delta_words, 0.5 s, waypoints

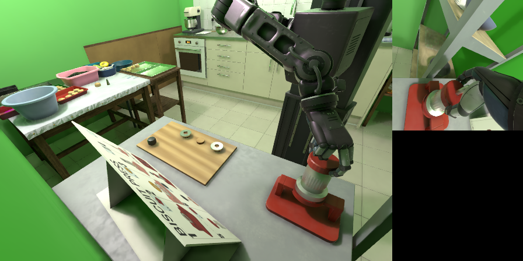R 266 309 290, 0 100 1, 20 1 -98, 54, tips 12 8 105, 20 74 105, 5 74 105, -8 35 47, -18 35 43. Base. Camera 1327, -4 58 81, 100 7 0

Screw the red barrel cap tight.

R left 1 cw 55 tipleft 1 close 14t502514499i500492500m500490499r500500500l500499501 B500500500
